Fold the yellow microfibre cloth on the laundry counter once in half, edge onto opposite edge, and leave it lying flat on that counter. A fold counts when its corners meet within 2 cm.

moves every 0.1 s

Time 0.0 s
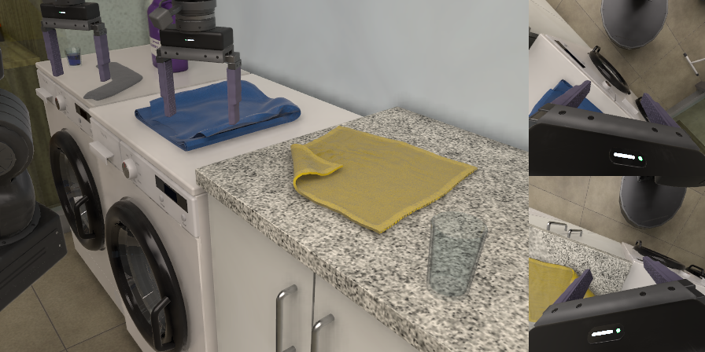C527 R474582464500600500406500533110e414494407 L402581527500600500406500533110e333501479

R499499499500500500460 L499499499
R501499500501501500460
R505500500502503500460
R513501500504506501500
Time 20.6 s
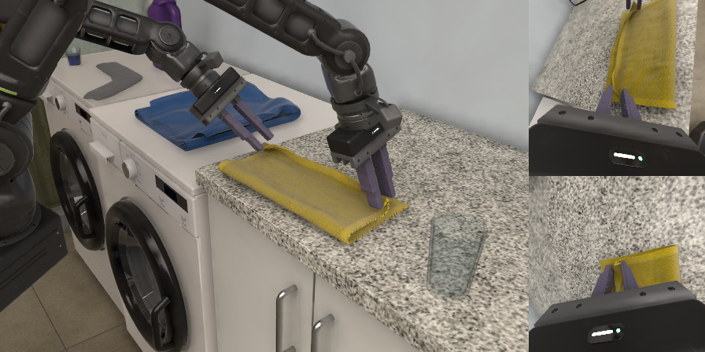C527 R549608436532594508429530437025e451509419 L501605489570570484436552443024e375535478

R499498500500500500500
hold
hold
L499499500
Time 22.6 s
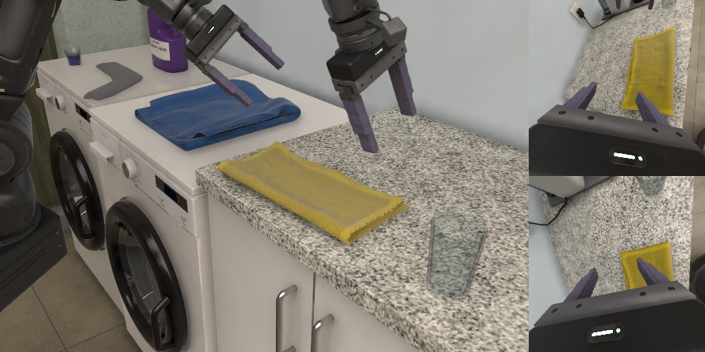C527 R549576436536592512430535438085e441502415 L501574488574567488439557445086e369524473

R491495493 L491495492
R496498497
hold
hold
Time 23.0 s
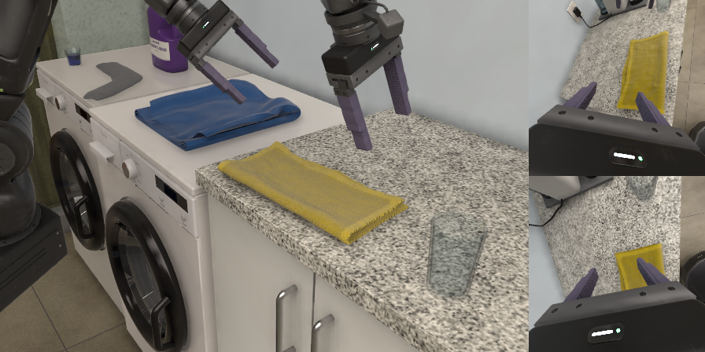C527 R547575434534593511429533437085e440502414 L499573486572568487438555444086e368522472

hold
hold
hold
hold
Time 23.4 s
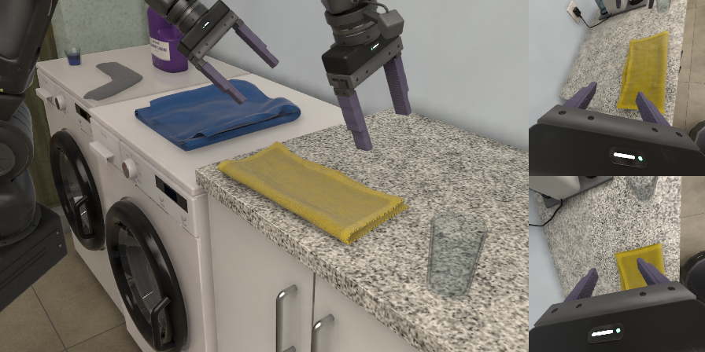C527 R547575434534593511429533437085e440502414 L499573486572568487438555444086e368523472

hold
hold
hold
hold
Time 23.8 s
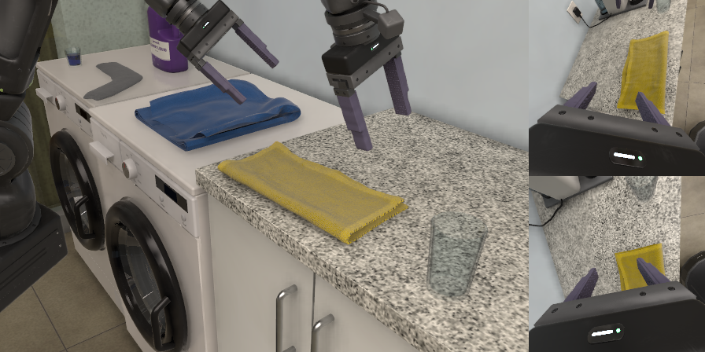C527 R547575434534593511429533437085e440502414 L499573486572568487438555444086e368523472

done
